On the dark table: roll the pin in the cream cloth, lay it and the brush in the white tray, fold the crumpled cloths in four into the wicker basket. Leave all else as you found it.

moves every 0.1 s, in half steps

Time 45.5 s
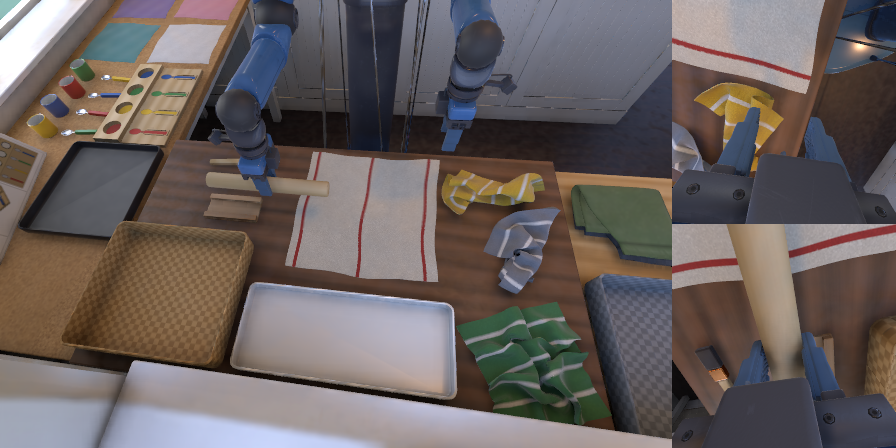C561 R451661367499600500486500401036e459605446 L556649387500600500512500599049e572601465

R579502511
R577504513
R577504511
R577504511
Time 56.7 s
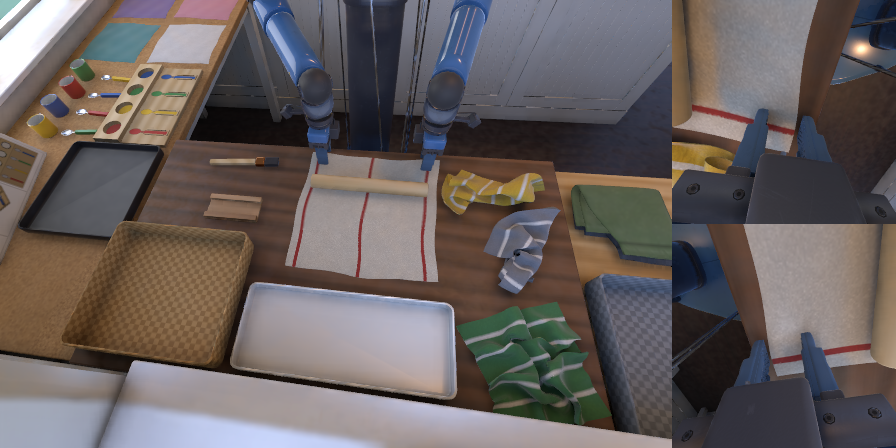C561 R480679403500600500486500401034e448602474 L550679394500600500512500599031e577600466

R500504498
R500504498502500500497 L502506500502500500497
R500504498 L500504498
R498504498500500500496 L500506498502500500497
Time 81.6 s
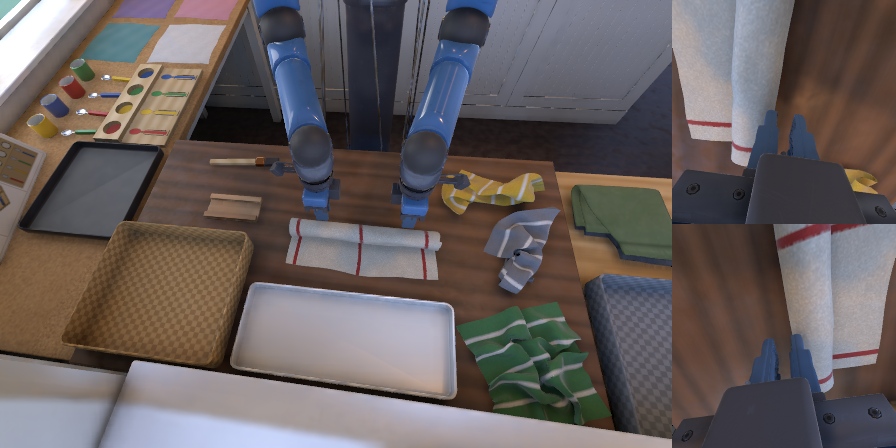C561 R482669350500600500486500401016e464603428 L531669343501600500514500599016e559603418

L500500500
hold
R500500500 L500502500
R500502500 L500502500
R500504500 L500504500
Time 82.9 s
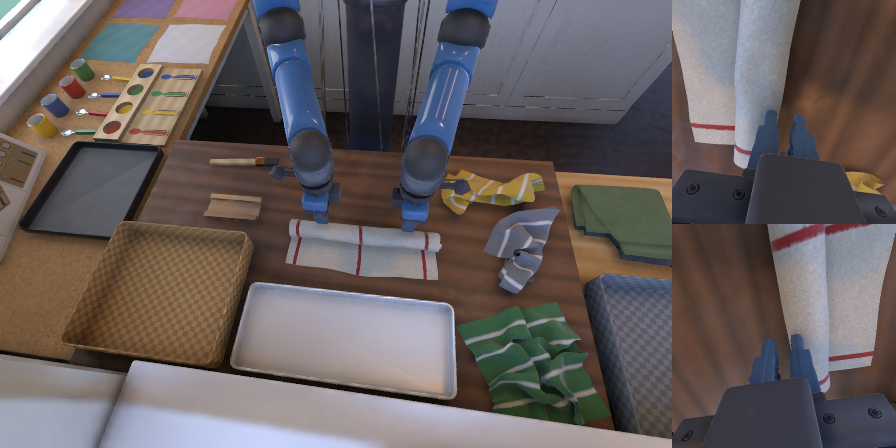C561 R481669348500600500486500401016e465602425 L531670341500600501514499599016e558603415

R497500482 L497500484
R497502482 L499502484
R499502484 L499504484
R499502484 L497504482
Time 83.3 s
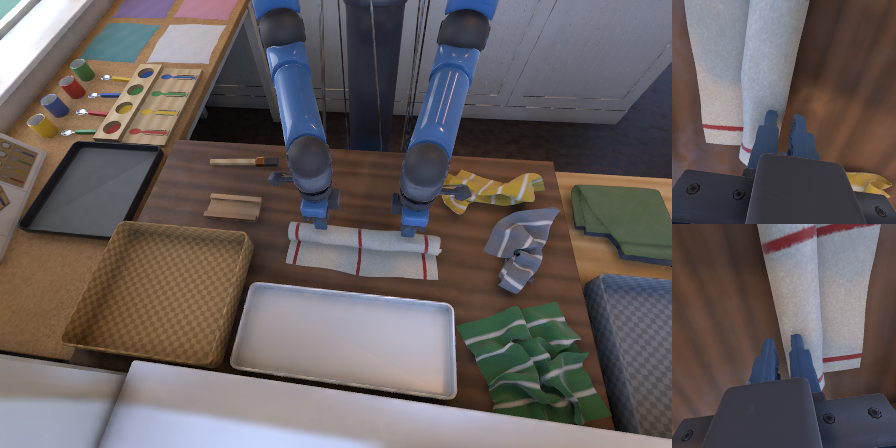C561 R481669344500600500486500401016e465601422 L531670337500600500514500599015e557602412

R499502482 L499504482
R499504482 L499504482
R497504482 L499504482
R497504482 L499504484
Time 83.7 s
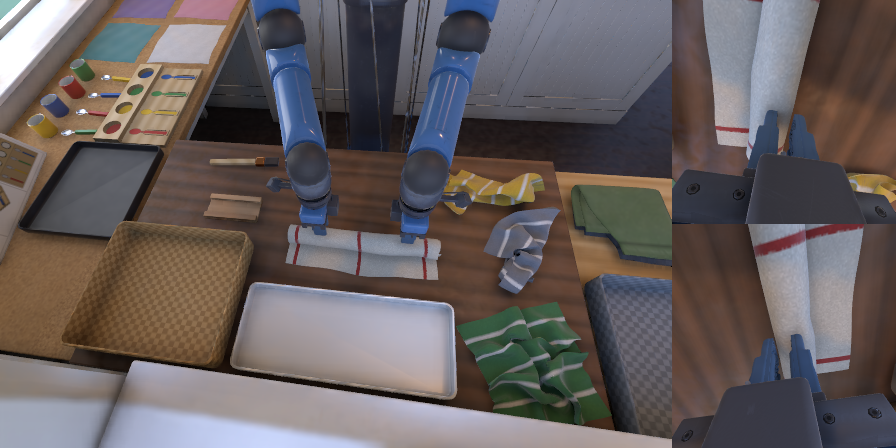C561 R480670340500600500486500401016e465599418 L530670333500600500514500599015e556600408

R499504482 L499504484
R499504484 L499504484
R499502484 L499504484
R499502482 L499504482
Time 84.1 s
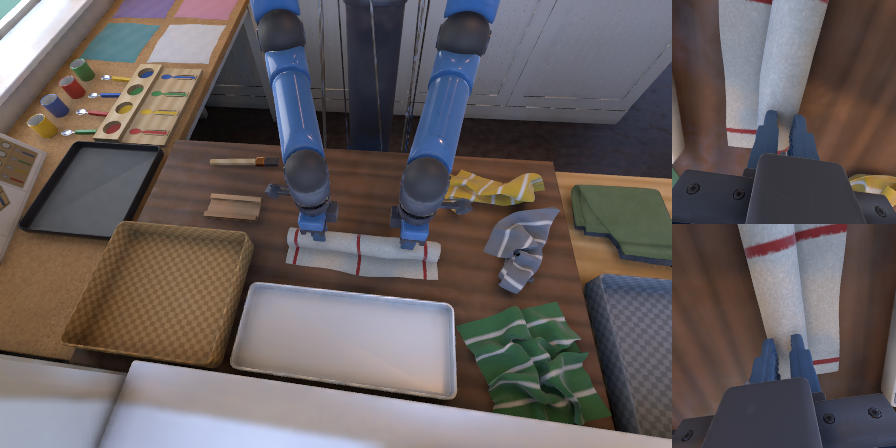C561 R480670336500600500486500401016e466598414 L530670330500600500514500599016e555599404

R499504482 L499504482
R499504482 L499504484
R499504482 L499502482
R497504482 L499504482
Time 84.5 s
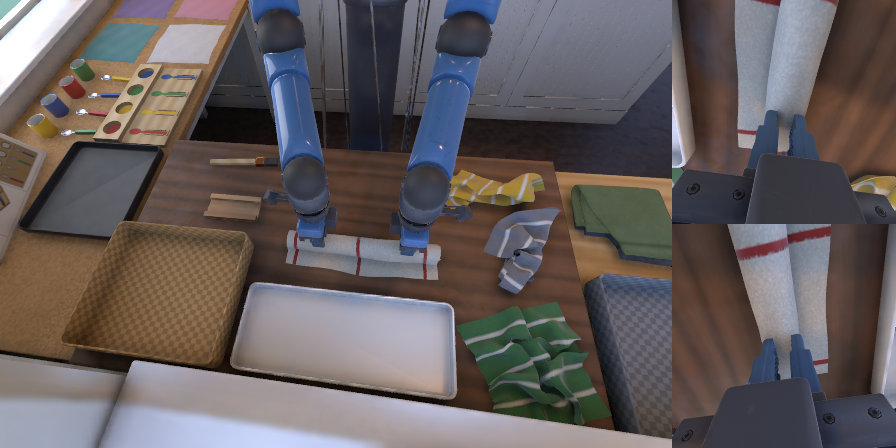C561 R480669333500600500486500401016e466596410 L529670326500600500514500599016e554597400

R499504482 L499506482
R499504482 L499506480
R499504480 L499506482
R499504480 L499506482
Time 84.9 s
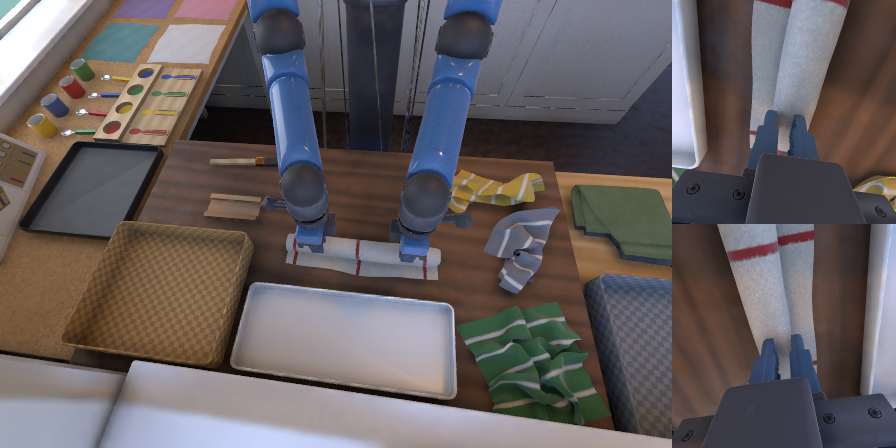C561 R479669329500600500487500401016e467593405 L529669322500600501514499599016e553595396

R499504482 L499506482
R499504482 L499506482
R499504482 L499506482
R499504482 L499504482
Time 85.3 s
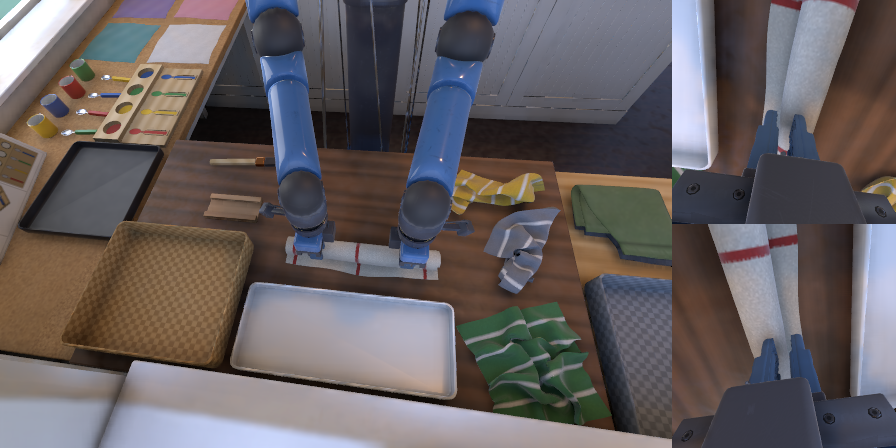C561 R479669325500600500486500401016e467591401 L528669318500600501514499599016e552593392

R499504482 L499506484
R499504482 L499506484
R499504482 L499506484
R499504482 L499506484
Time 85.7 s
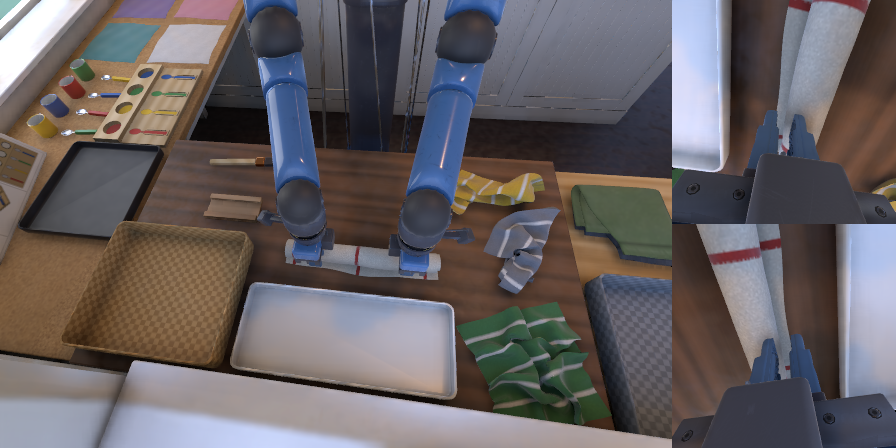C561 R478670321500600500486500401016e467588396 L528670314500600501514499599015e551590387

R499504484 L499506484
R499504484 L499506484
R497504484 L499504484
R497504486 L499504488
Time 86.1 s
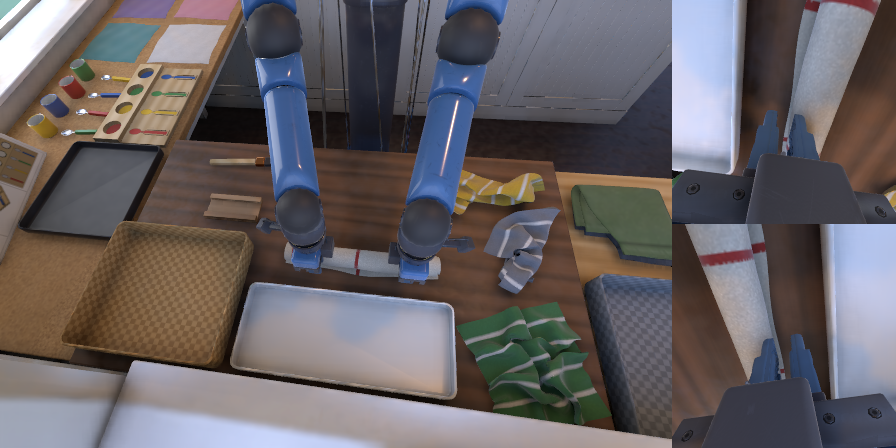C561 R478671317500600500487500401016e467583391 L527671311500600501514499599016e550586383

R499504490 L499502492
L500500496
hold
hold
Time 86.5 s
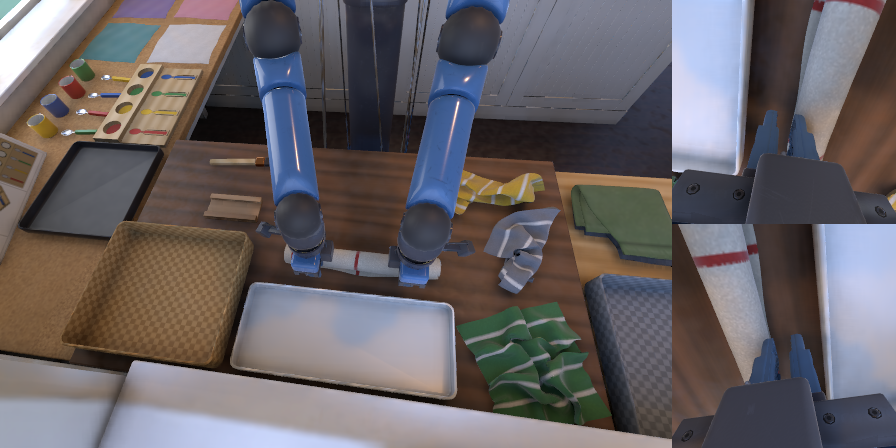C561 R478672316500600500486500401016e468581389 L527671309500600501514499599016e549585381

R500492500 L500492500
R500484502 L500484500498498500500
R500474502 L500474502
R500468504500500500518 L500470506498500500518
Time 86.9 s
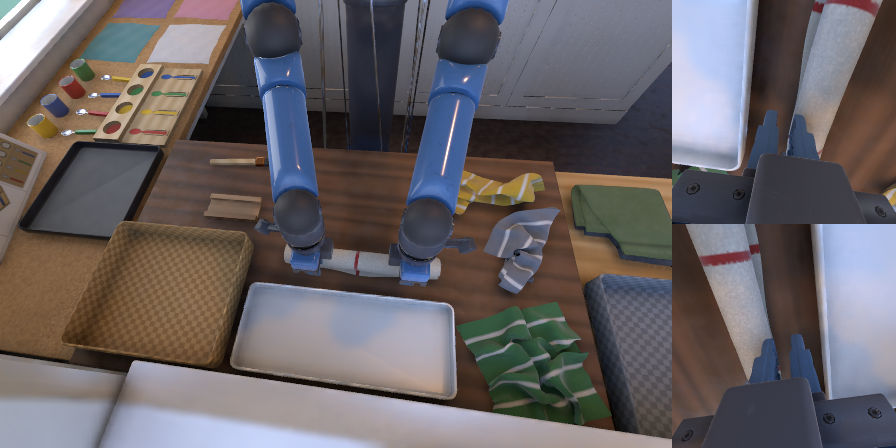C561 R478668316500600500486500401016e467583391 L527668310500600500513500599016e550587383

R501470512492500501500 L501472512492500501500
R501478522486500503534 L503478520486500501534
R502486530482500503500 L504484528482500501500
R504490530480498503540 L504490532480500501524
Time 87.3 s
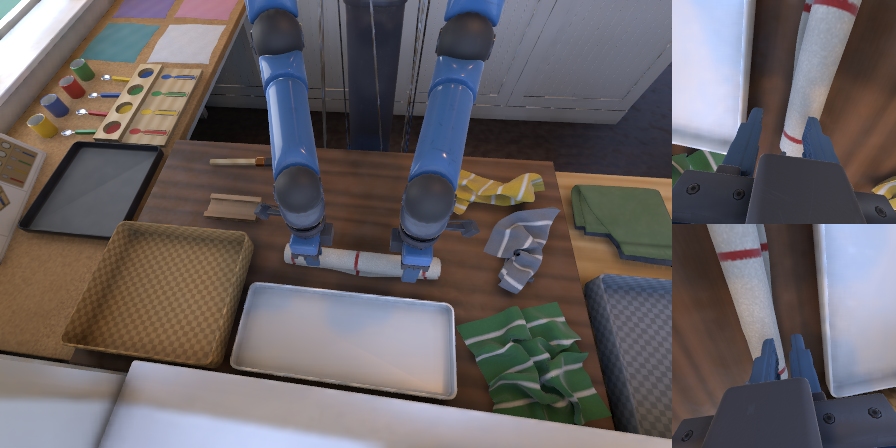C561 R478663320499600491486491401016e466592403 L528663313499600490513510599050e553594394

R504498532480498501540 L502498532480500503500
R504502530480500501540 L502502530480500503505
R502504524484502503535 L503504522484500501500
R501502516488500503500 L503504516488500501500
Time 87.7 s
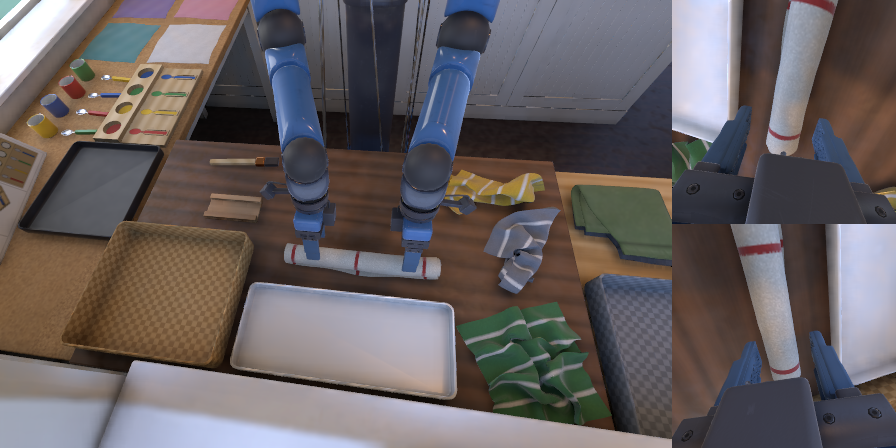C561 R479663326497597477487477404060e465599418 L528663320497597476513524596065e556601409

R501502508 L501502508
hold
hold
L500500500
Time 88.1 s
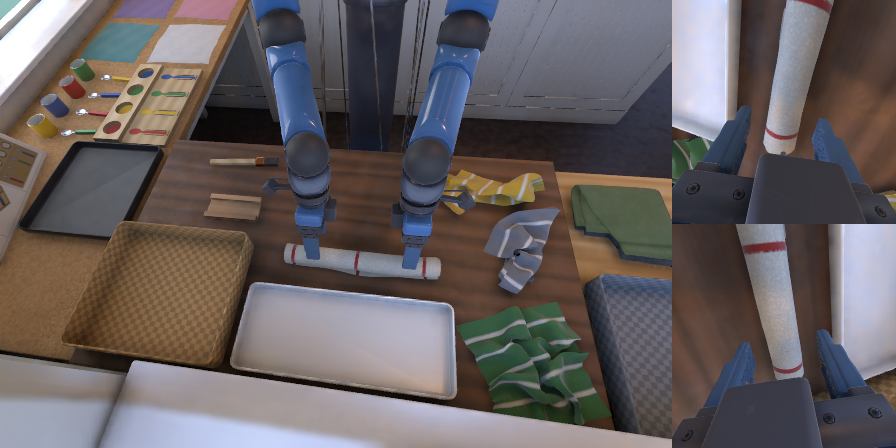C561 R479663327496597474487474404066e465600420 L529663321497596474513526596065e557601411

R500498500
Re500508502 L500498502e500508500
Re500516502 Le500516502
R500498502e500522502 Le500522502
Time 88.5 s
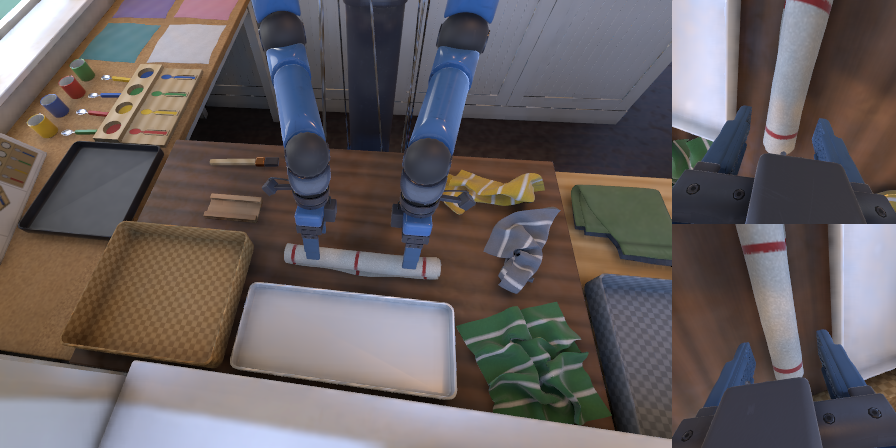C561 R479663327496597475487474404066e465602421 L529663321497597474513526596065e557603411

Re500524502 Le500524500
Re500528500 L500498500e500528500
Re500534500 Le500532498
Re500536498 Le500536498
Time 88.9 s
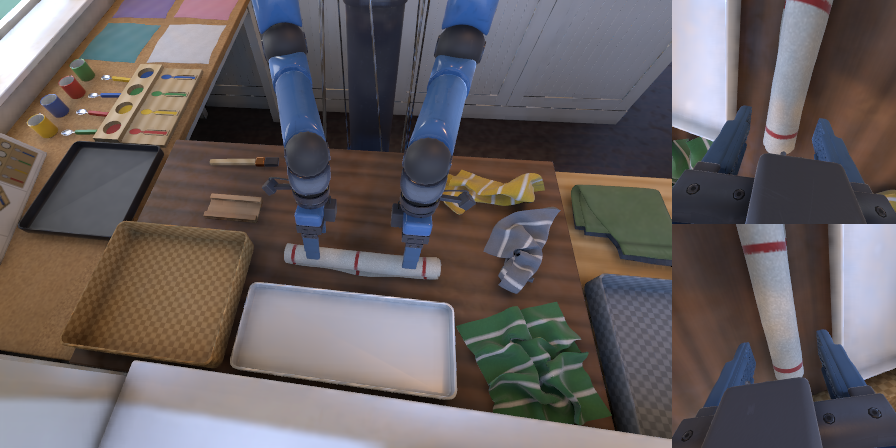C561 R479663327497597474487474404066e465608421 L529663321497596474513526596065e557609411

R500498500e500538498 Le500538496
Re500538496 Le498538496
Re502538496 Le498538494
Re502538494 Le498538494
